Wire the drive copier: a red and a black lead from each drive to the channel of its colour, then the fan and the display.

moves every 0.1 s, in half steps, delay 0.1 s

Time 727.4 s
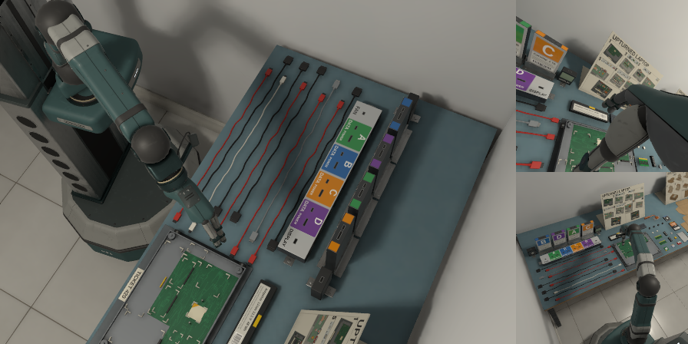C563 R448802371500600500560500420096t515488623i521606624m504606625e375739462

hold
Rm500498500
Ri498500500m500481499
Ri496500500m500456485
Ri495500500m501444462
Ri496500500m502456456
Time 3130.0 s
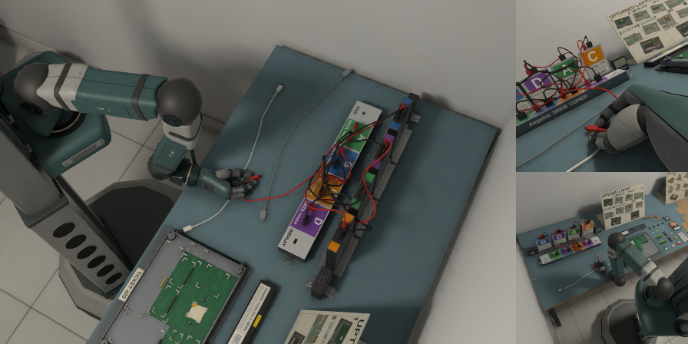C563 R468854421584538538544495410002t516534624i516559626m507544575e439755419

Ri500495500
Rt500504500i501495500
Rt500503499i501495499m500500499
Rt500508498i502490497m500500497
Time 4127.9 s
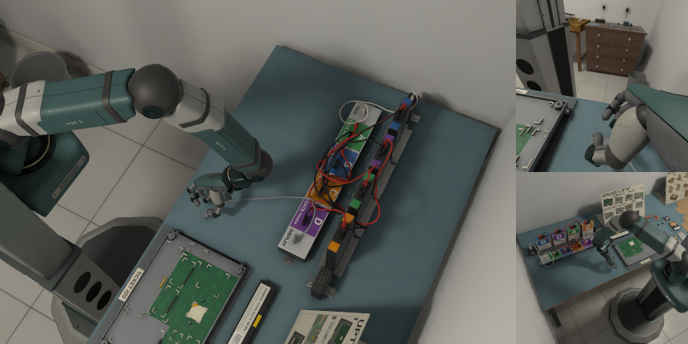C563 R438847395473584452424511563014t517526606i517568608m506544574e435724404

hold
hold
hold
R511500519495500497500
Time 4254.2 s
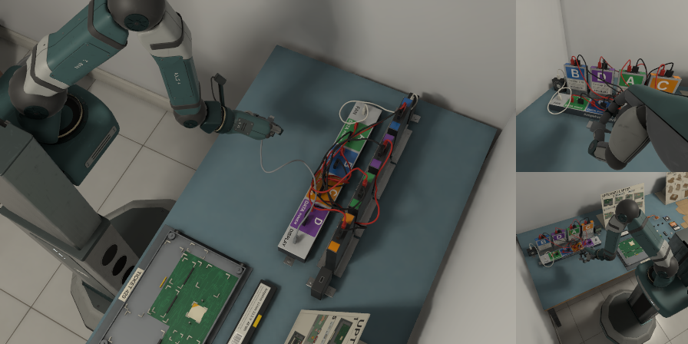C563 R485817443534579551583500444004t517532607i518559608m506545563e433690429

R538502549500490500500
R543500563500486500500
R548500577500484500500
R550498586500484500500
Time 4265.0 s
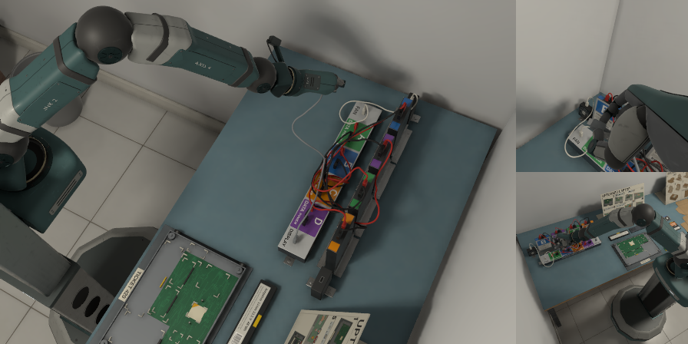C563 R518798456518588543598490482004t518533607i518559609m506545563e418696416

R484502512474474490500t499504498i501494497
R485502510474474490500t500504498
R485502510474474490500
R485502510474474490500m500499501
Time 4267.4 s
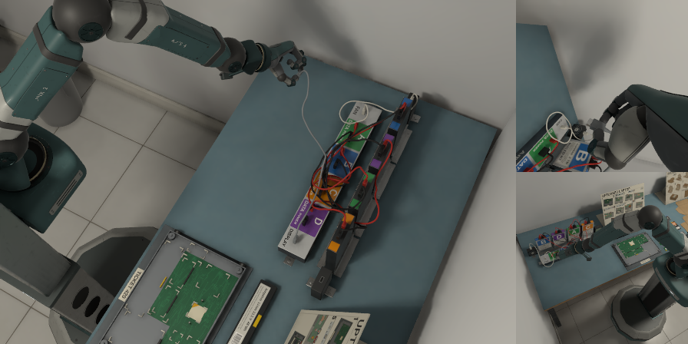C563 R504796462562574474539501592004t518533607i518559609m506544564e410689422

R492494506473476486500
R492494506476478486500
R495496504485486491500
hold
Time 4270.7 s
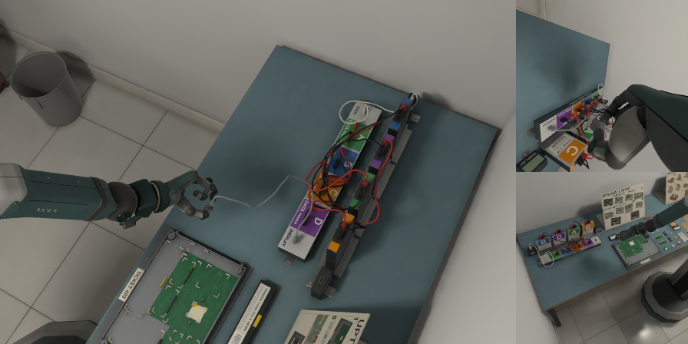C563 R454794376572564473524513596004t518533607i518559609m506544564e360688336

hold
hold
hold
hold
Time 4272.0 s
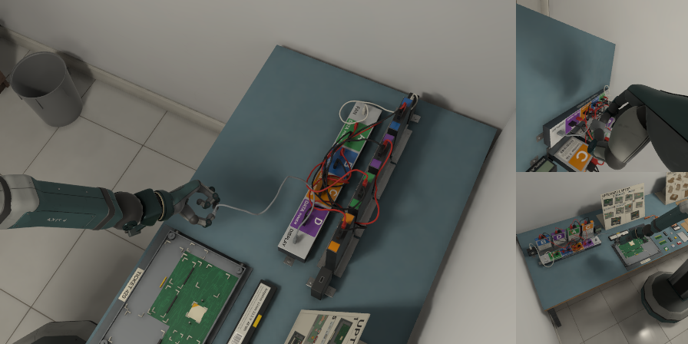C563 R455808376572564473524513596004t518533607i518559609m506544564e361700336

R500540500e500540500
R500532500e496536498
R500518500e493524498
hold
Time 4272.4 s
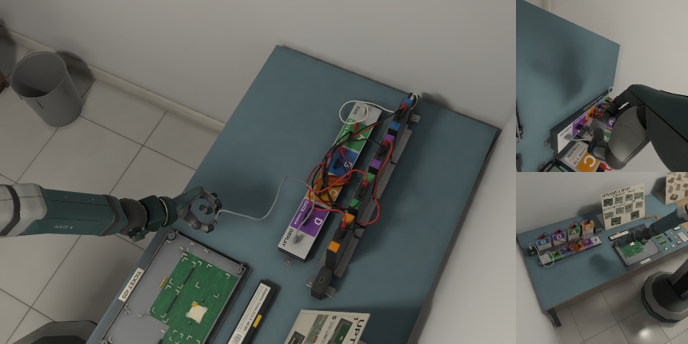C563 R455814376572564473524513596004t518533607i518559609m506544564e360708336

hold
hold
hold
hold
hold
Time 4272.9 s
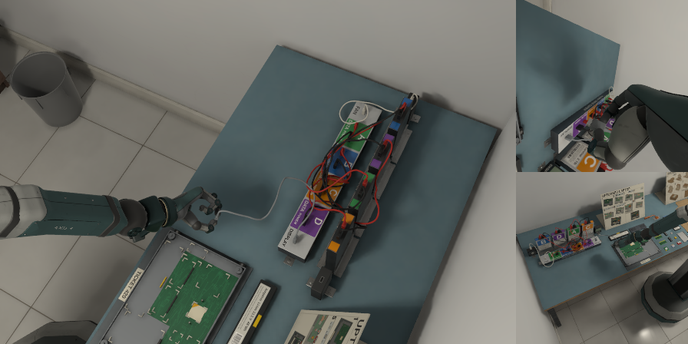C563 R454814376572564473524513596004t518533607i518559609m506544564e360708336

R493494513500498500500
R484488531501496502500
R475482545501494502500
R466480557503490500500
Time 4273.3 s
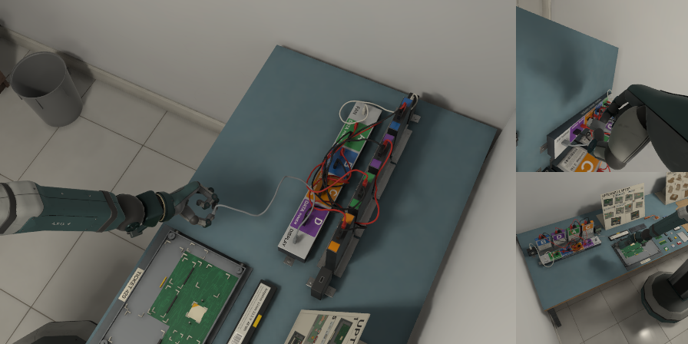C563 R452812382573564476521513597004t518533607i518559609m506544564e358706338

R457478575503488500500
R451480587501484502500
R449486594501482502500
R447496595501482502500
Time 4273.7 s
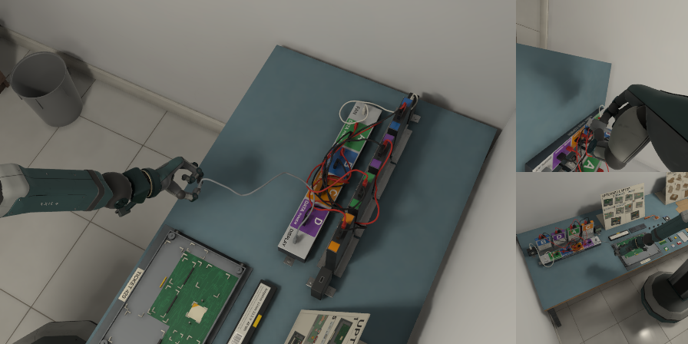C563 R442808399574565485510512599004t518533607i518559609m506544564e353705343

R446504596500482500500
R449508591500482500500t499504498i501493496
R466508557500488500500
R485504522
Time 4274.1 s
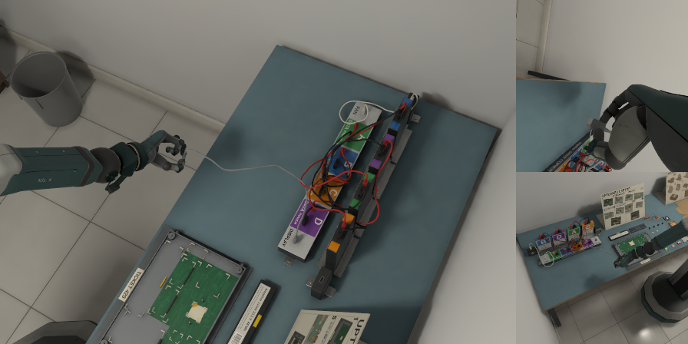C563 R433809417576565493499512599004t518533607i518559609m506544564e350707349

hold
hold
hold
hold
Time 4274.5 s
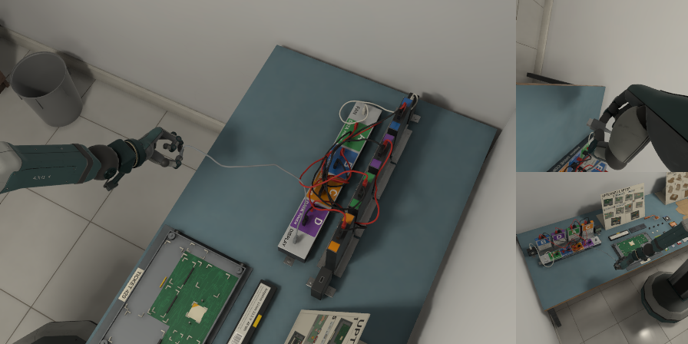C563 R432809417576565494498512599004t517533607i518559609m506544564e350707350

hold
B500500499
B500500492
B499500478
R503500498 B498500461
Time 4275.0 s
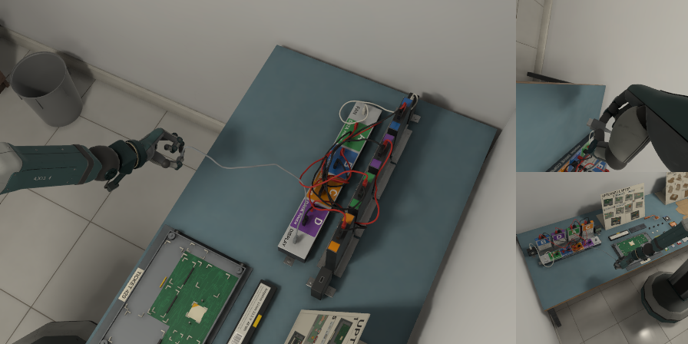C563 R435809414575565492501512599004t517533607i518559609m506544564e351707348

B497500447
B496500437
R501500499 B495500431
R501500499500500500500 B496500428
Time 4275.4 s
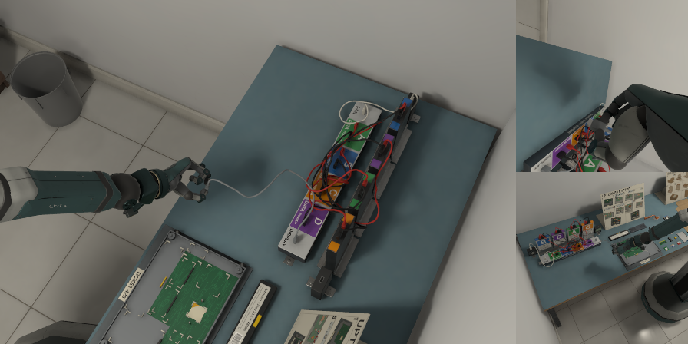C563 R454809385573565478519512598004t517533607i518559609m506544564e359707336

B496500429
R500500500 B496500435
B497500446
B498500458
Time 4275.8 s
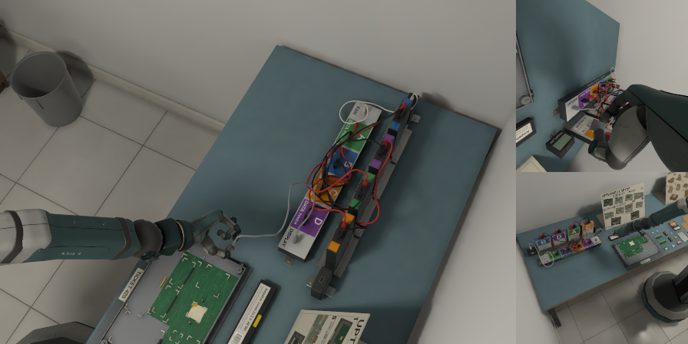C563 R467809352567565465537512592004t517533607i518559609m506544564e365707322

R499500502 B498500473
R499500502 B499500488
R498498504
R499500502
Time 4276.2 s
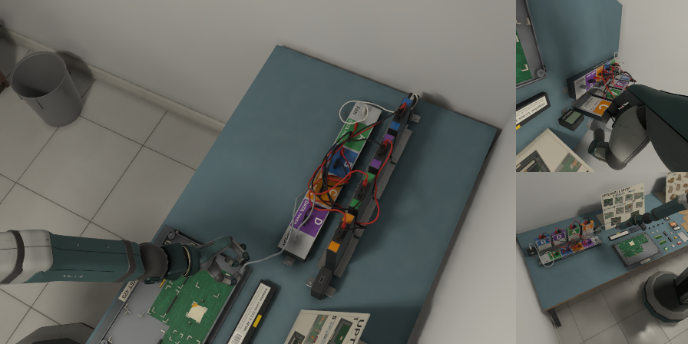C563 R470809343565565462542512590004t517533607i518559609m506544564e366707318

hold
Rt501503499
hold
hold
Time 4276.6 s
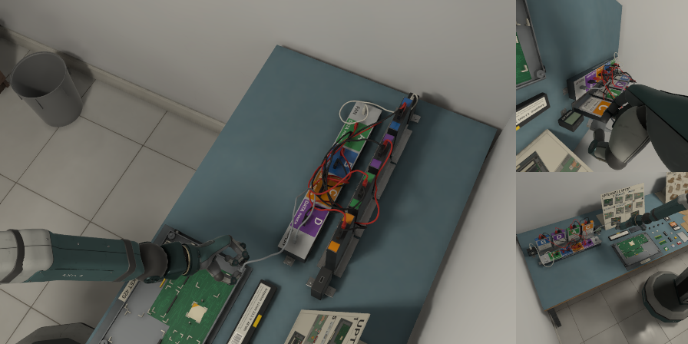C563 R470809344565565462541512590004t518532607i518559609m506544564e366707319

hold
R493498514500498500500
R484494532500494500500
R475492550502492501500
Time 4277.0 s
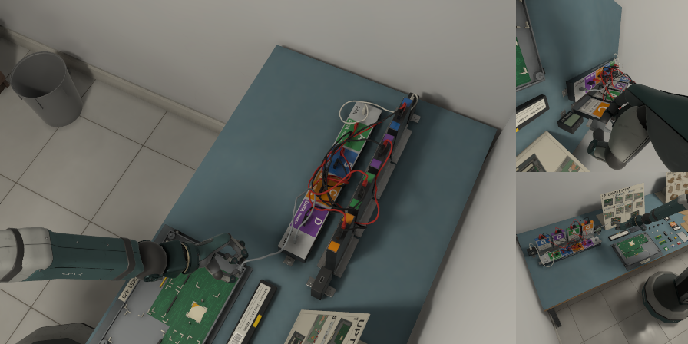C563 R468809347566565463539512591004t518532607i518559609m506544564e365706320

R467490562502490501500
R459490578502486501500
R453490591500482500500
R450490598500482500500
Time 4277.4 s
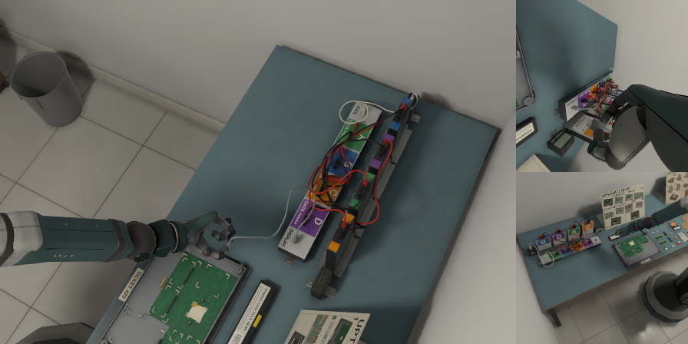C563 R460807363569566470530511595004t518532607i518559609m506544564e361704325

R447494599500482500500
R447496599500482500500
R449498600500480500500
R449502600500480500500t500504498
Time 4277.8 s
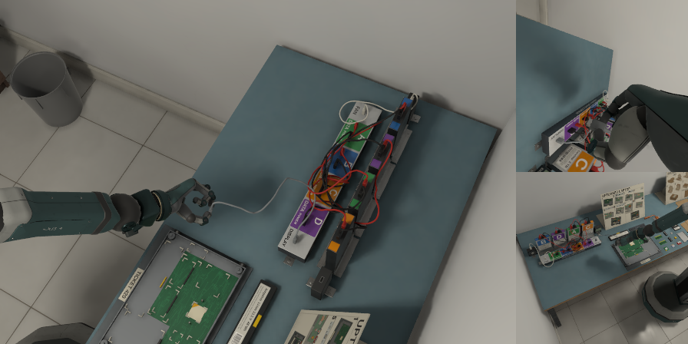C563 R450806384573566480517511598004t518532607i518559609m506544564e356703332

R449506600500482500500
R449508600500482500500
R447512599500480500500i501494497
R445514598499480497500
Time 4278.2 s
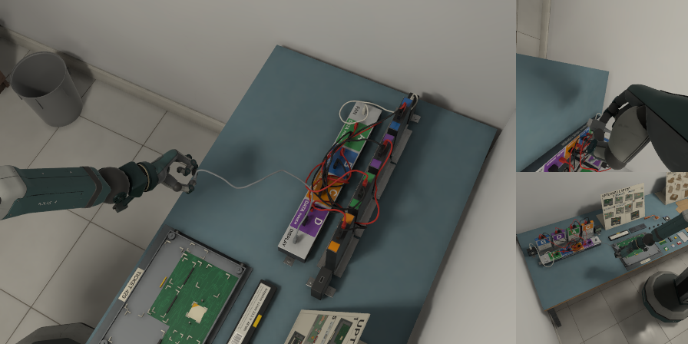C563 R439808404575566490503512599004t518532607i518559609m506544564e353706340

R449512591499482497500
R467508557500488500500
R487502522
R496500504
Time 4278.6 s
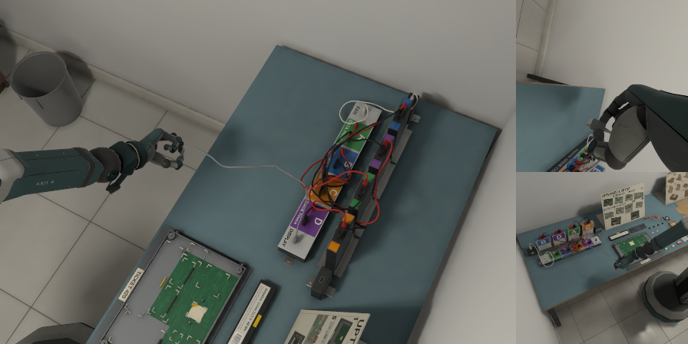C563 R433809417576565497494512599004t518532607i518559609m506544564e351708345

hold
hold
hold
hold
B500500496
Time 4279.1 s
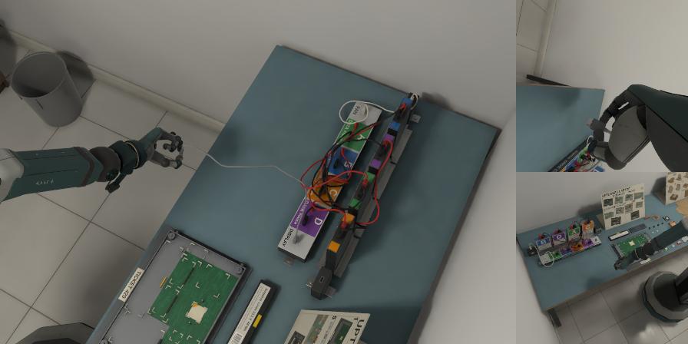C563 R432809417576565497494512599004t518532607i518559609m506544564e351708345

B499500485
B498500469
R502500496 B497500453
R502500496 B497500441
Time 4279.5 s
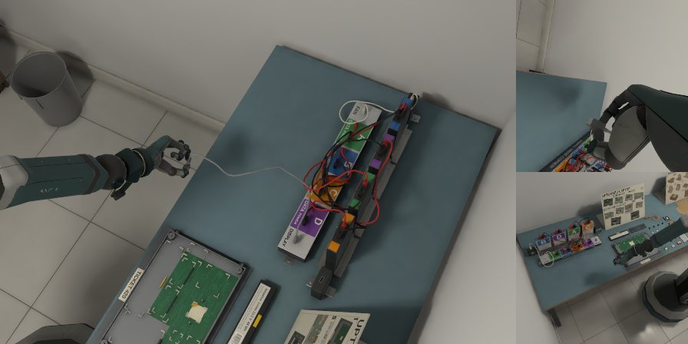C563 R441809405575565491502512599004t518532607i518559609m506544564e355708340

R501500498500500500500 B496500433
R501500498 B496500429
B495500429
B496500432
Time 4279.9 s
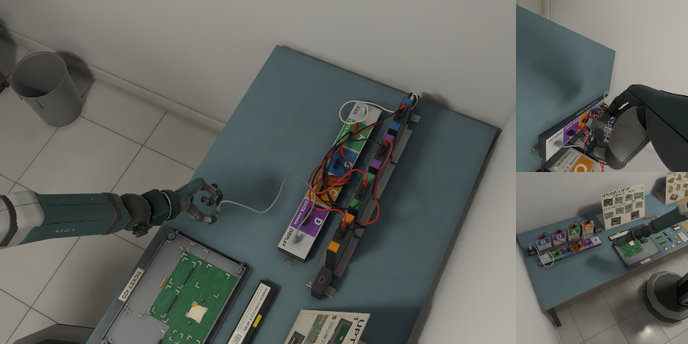C563 R460809371572565475523512597004t518532607i518559609m506544564e362708326

B496500440
B497500452
R500500502 B498500467
B499500483
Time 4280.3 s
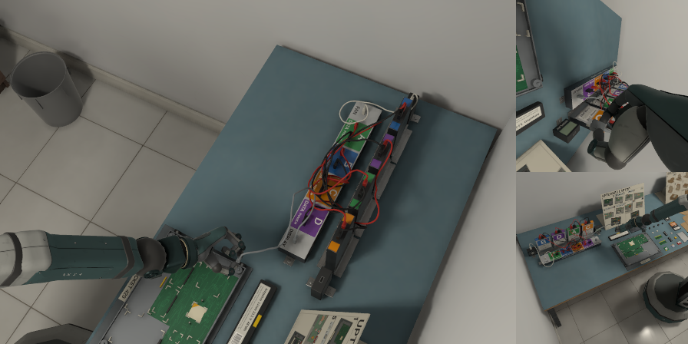C563 R469809345567565465537512592004t518532607i518559609m506544564e365708315

R500500502
hold
R500498500
hold
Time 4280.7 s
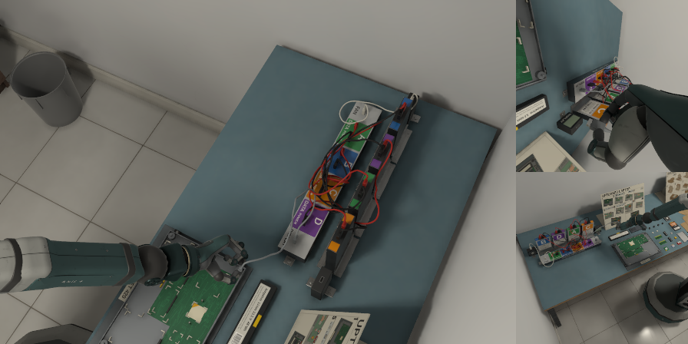C563 R469809344567565464537512592004t518532607i518559609m506544564e365708314

hold
R506502502500500498500
R540510519502498490500
R575520535504498480500
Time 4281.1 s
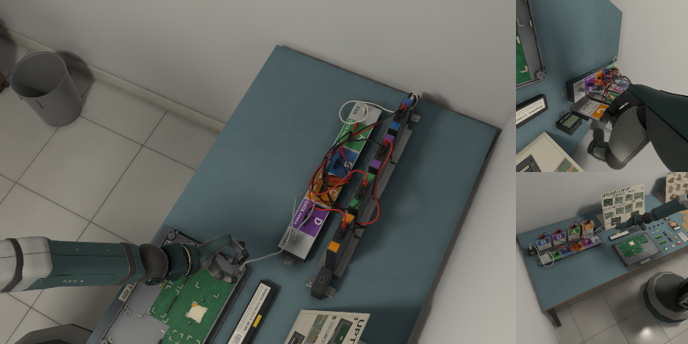C563 R473810346569563465537510592004t518532607i518559609m506544564e368711315

R593532541506498474500i501493496
R595536539506498474500t500505498m500500499
R594538525504500476500t501506497i502492495
R590540509504502482500t501507497i502491495
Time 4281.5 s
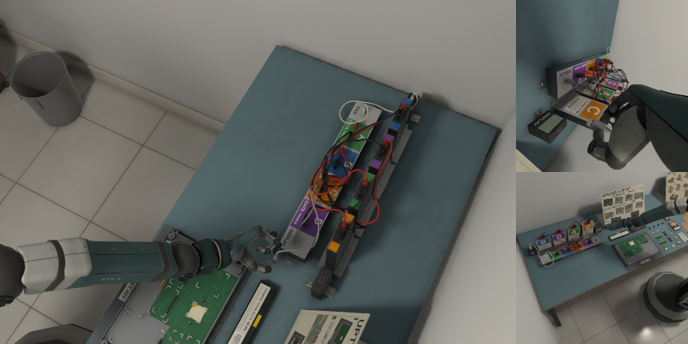C563 R493817353579552468537500593004t518532607i518559609m506545563e379730319

R576540491502504488500t501508496i502490494
R560532479500504494500t500509496i502489494
R544524477500504498500m500501500
R532518480500504500500
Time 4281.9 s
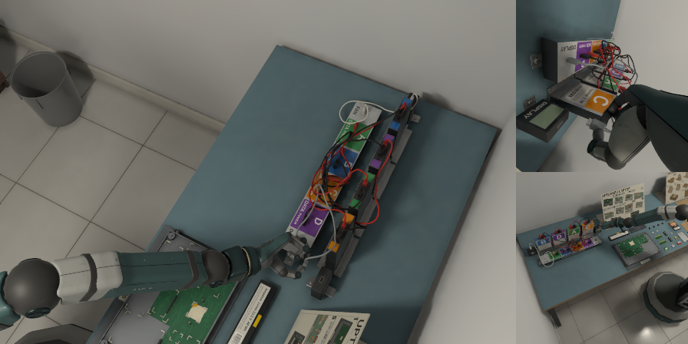C563 R507824349581549466540498592004t518532607i519559609m506545563e385747318

R516512490t500507497i501491495
Rt500505498i501493496
R500498500502500498500t500504499i501494497
hold
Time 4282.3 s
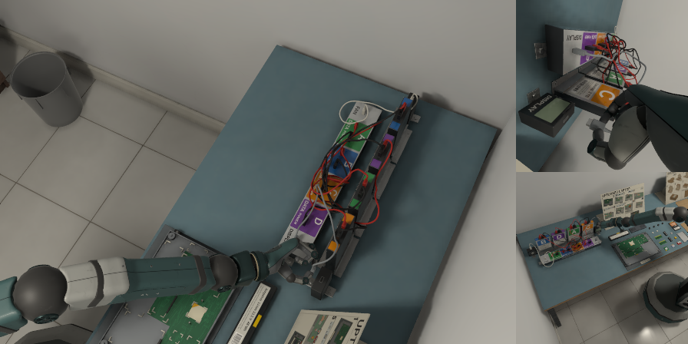C563 R509825348580548465541498591004t518532607i519559609m506545563e385750317

R500500500500500500500
Rt500504498
R500500500
hold
hold
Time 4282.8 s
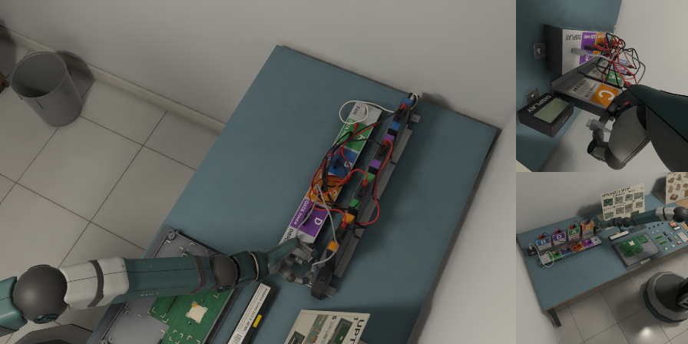C563 R509825348580548465541498591005t518532607i519559609m506545563e385750317

hold
hold
R516522494502502498500
R530542490
R528548490t500505498
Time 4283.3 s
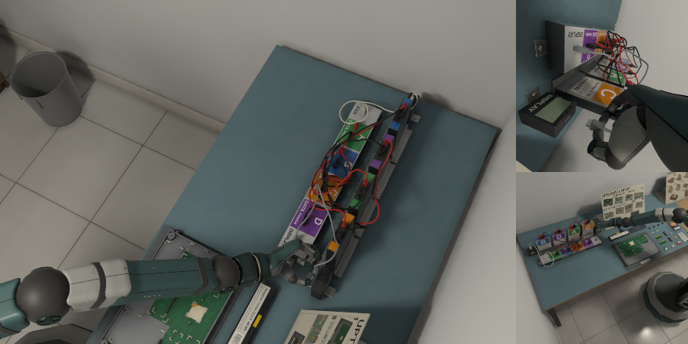C563 R512830347580548465542497591005t518532607i519559609m506545563e387758317

R516536496500502498500t500504498m500499501
R506518500
R502506500
R500502500500500500500
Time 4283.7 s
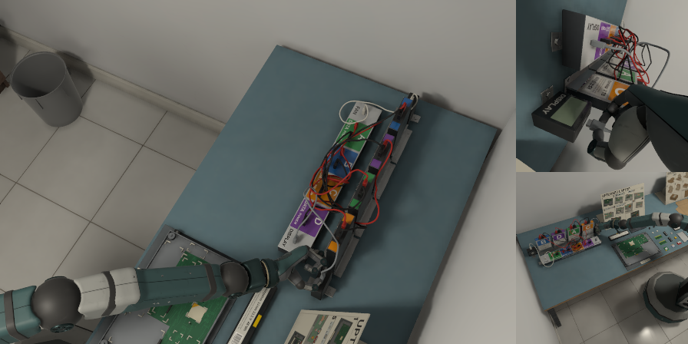C563 R515835347580548464542496591004t518532607i519559609m506544564e387766316

hold
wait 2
R500498500
hold
hold
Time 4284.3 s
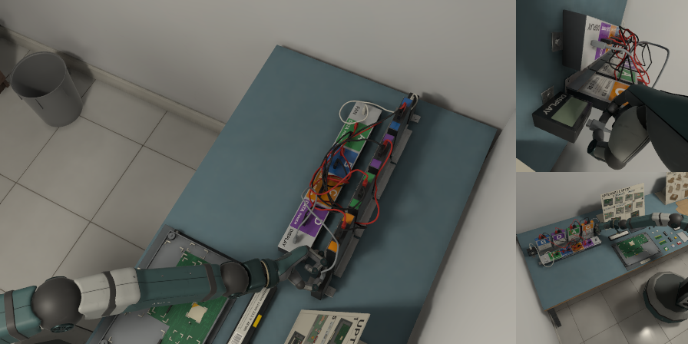C563 R514834347580548465542496591004t518532607i519559609m506544564e387766316

hold
R502500500
R502502500
R500504500
hold
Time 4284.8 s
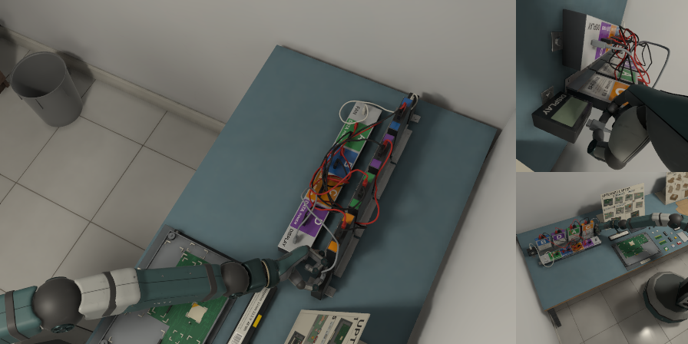C563 R515835347580548465542496591004t518532607i519559609m506544564e387766316

hold
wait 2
R498498500
R498496500
hold
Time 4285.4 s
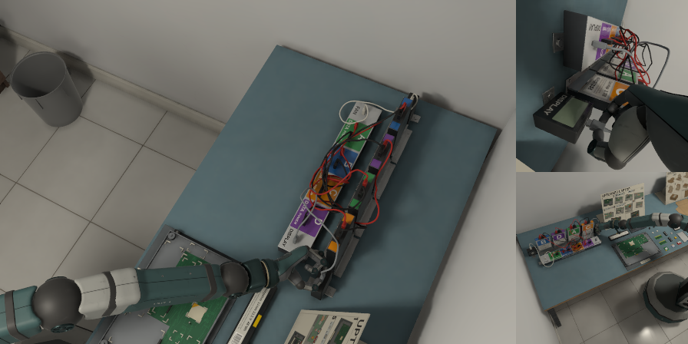C563 R514835347580548465542496591004t518532607i519559609m506544564e387766317

R500500500
R500504500
hold
R500502500
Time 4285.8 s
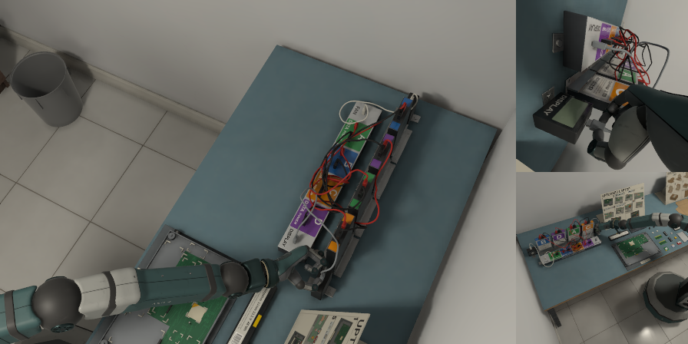C563 R514835347580548465542496591004t518532607i519559609m506544564e387766317

hold
hold
hold
R498498500502500490500
R496496498504500482500
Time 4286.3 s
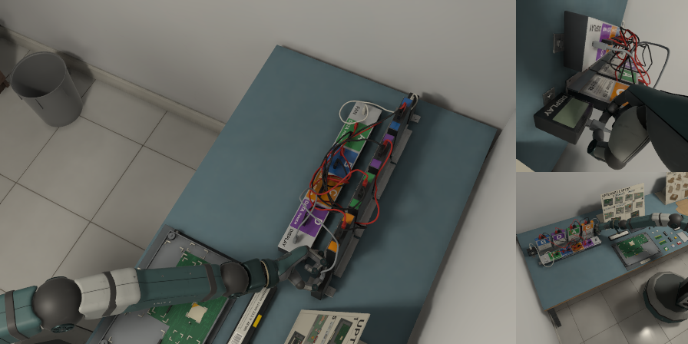C563 R514835347582546465542494591004t518532607i519559609m506544564e387766317

R496498498502500480500
R498500498502500484500
R500502500502500490500
R500502500500500496500
